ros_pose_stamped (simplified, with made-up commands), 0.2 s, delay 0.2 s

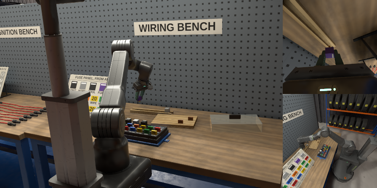R 779 264 117, 19 39 -90, -90 43 0, 27. Base. Camera -820 -650 659, 84 47 -27, 47 -88 -6
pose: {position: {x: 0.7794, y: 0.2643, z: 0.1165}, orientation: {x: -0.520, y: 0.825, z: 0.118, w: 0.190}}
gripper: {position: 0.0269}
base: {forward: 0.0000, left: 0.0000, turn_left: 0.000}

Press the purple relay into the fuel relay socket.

pose: {position: {x: 0.7388, y: 0.2125, z: 0.1177}, orientation: {x: -0.248, y: 0.942, z: 0.055, w: 0.217}}
gripper: {position: 0.0159}
base: {forward: -0.0001, left: 0.0002, turn_left: 0.000}
